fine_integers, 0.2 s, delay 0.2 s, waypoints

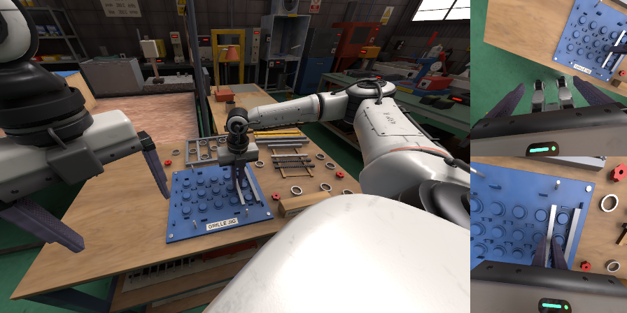R 417 -337 887, 0 0 -100, -50 -87 0, 11. L 372 -22 1093, 0 0 -100, 0 -100 0, 128. Base. Head -43 39. Camera 133 -59 1343, 57 -53 -63, -68 -73 0
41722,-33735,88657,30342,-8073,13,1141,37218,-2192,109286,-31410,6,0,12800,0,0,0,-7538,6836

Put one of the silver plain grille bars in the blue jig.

41743,-33738,88564,30334,-8089,41,1641,37173,-2182,109302,-31410,6,-2,12800,-38,1,-1,-7538,6836
